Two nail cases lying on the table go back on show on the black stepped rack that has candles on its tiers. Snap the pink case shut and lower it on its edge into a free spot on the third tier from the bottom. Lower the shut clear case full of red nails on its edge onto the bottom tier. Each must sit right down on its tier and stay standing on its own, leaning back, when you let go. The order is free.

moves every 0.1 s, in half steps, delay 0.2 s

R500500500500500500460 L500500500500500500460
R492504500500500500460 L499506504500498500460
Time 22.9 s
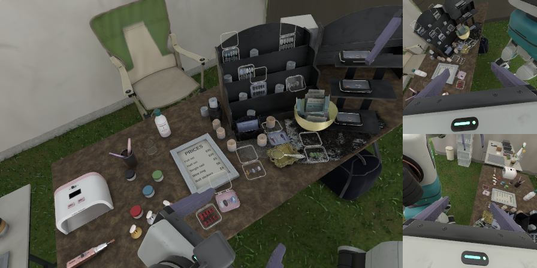C544 R606588373436559451440501580128e703585367 L504595293540566564573520434128e507591194

R478510504500502500460 L500518508499494498460
R458522507501502498460 L499536519499486496460
R436534508501504496460 L497554528499478496460
R418544511501506498460 L495572536497472497460
R408548514503506497460 L496584540497470495460
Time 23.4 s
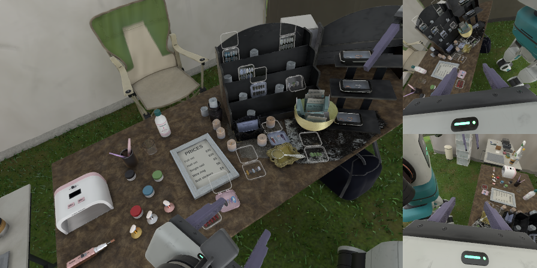C544 R599592373436560452441501581088e701584370 L504601296536566566578518440069e508593193

R405550515503508497460 L497588544496468493461
R403552515503508497460 L495588545496466493500
R403552515503508497460 L495588545498466494500
R403550515503508497460 L495588543498466494500
R402550513503508495500 L495588543497466495500
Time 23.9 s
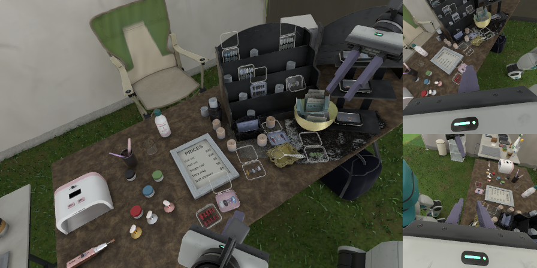C544 R574605377436563457446502584029e690580385 L502624308519566572593512465000e511601190

R404552513503508495500 L495588543497466495500
R418546511503508497500 L497576536498470494500
R440534507 L496556526499478496500
R454526506502504499500 L500540523498484499500e515558527
R458526505502506499500 L499538521498486499500e539604539
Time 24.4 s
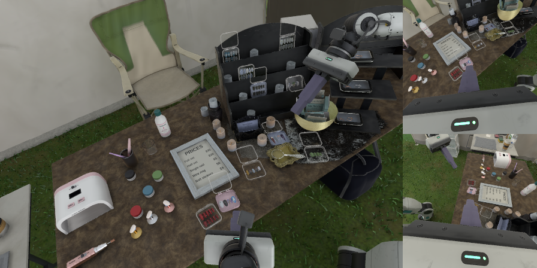C544 R550618379436567462450502587000e669582400 L501646319501567574600506493000e512610194

R452532504503506497500 L495548522499482498500e563630552
R433542505503506497500 L493566527497474497500e591640571
R417554505503508495500 L493580535497468495500e607630586
R410562505503508495500e409520518 L495580535497468495500e606600580
R409564501503508495500 L495568528497474497500e590566565
